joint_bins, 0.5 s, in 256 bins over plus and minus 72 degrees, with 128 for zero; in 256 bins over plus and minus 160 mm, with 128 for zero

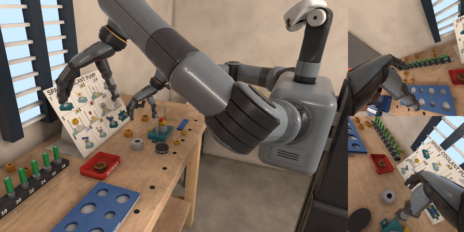R joints 75 45 -66 101 66 -61 36, 623 24 141, -1 0 -100, 79 62 0, 78, tips 17 -1 123, 28 94 125, 6 94 125, -13 40 67. L joints 95 104 -64 94 -98 93 -132, 516 416 373, 0 0 -100, -79 -61 0, 96, tips 17 13 122, 29 -106 123, 6 -107 125, -18 -107 121. Torso joints 685. Base. Camera 69 860 588, 40 -82 -41, -89 -45 5

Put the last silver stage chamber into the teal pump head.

121 115 117 115 113 140 133 208 128 128 128 128 128 128 128 128 128 128 128 128 128 128 128 128 128 128 128 255 128 128 128 128 128 128 128 128 128 128 128 128 128 128 128 128
